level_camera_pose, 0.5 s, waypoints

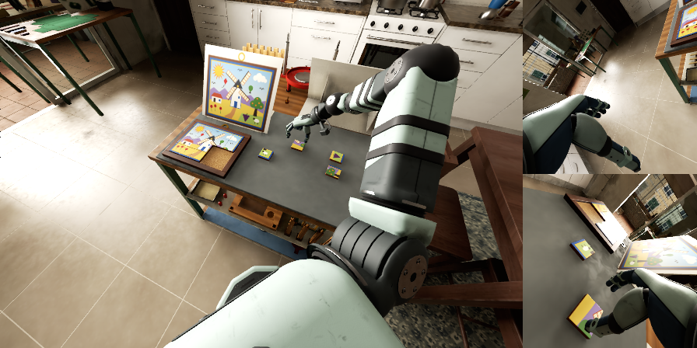R 150 509 540, -2 100 0, -90 -1 43, 62, tips 13 2 105, 20 77 105, 5 76 105, -8 34 55. L -528 314 84, 0 100 0, 63 0 -78, 81, tips 13 10 103, 18 -89 104, 3 -89 105, -11 -90 102. Base. Head -30 55. Camera 576, 0 82 57, 100 0 0
R537627385498600500410499543062t500500500i500500500m500500500r500500500 L368579271500600500563500422081t500500500i500500500m500500500r500500500 B500500500 E500500

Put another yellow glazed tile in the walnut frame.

R540628385498600500410499544061
